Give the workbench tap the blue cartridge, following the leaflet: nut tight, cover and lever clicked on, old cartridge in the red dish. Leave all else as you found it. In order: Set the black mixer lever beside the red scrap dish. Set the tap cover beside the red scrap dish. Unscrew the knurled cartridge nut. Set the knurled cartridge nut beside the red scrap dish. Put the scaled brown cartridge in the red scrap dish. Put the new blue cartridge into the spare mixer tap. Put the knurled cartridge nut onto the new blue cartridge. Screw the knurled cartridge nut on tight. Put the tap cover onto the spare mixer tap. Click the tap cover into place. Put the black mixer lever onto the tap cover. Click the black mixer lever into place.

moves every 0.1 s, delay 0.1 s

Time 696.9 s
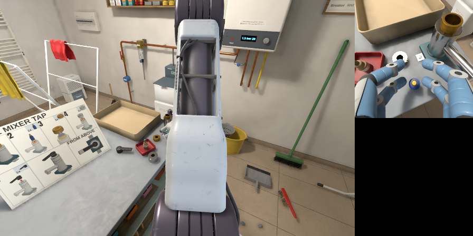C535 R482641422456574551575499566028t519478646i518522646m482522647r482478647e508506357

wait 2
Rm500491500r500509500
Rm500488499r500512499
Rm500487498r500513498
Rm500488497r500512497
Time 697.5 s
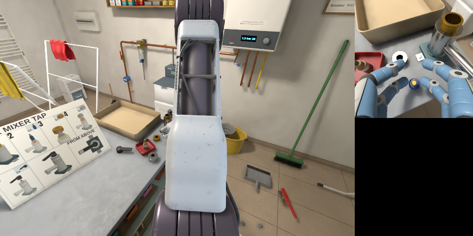C535 R482641422456574551575499566028t519478646i518522646m482514646r482486647e508506357

hold
Rm500487496r500513496
Rm500486495r500514495
Rm500485494r500515494
Rm500483492r500517492
hold
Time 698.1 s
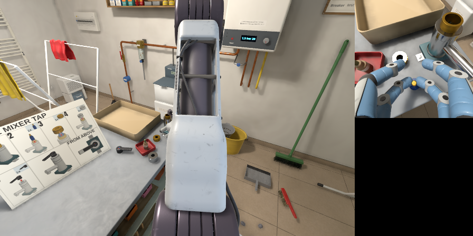C535 R482641422456574551575499566028t519478646i518522646m482510646r482490646e508506357

Rm500483491
hold
R500499500
R500492500
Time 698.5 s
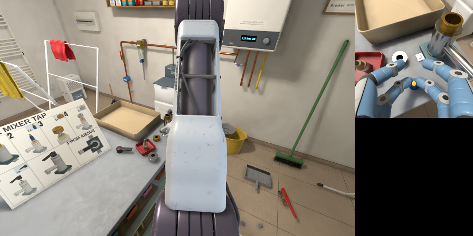C535 R482641422456574551575499566028t519478646i518522646m482509646r482490646e508506357

R500482500
R500468502
R500458505
R499452510
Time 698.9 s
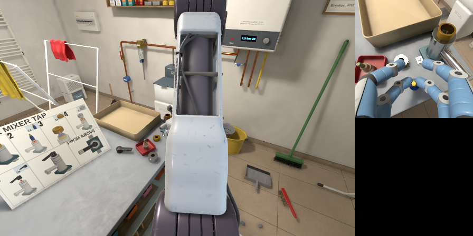C535 R482631423456574551575499566028t519478646i518522646m482509646r482490646e508498349

R498451517
R497458528
R496470539
R495486545
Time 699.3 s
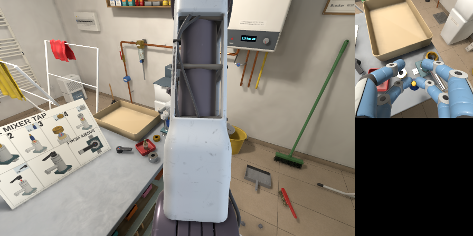C535 R481611432456574551575499566028t519478646i518522646m482509646r482490646e506492342

R495497543
R496503533500500500500
R498503521
R499502511
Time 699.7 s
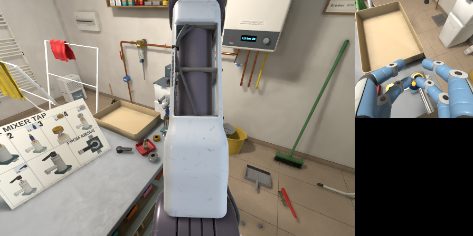C535 R479610449456574550575499566028t519478646i518522646m482509646r482490646e505498350

R500501505
R500500502
hold
hold
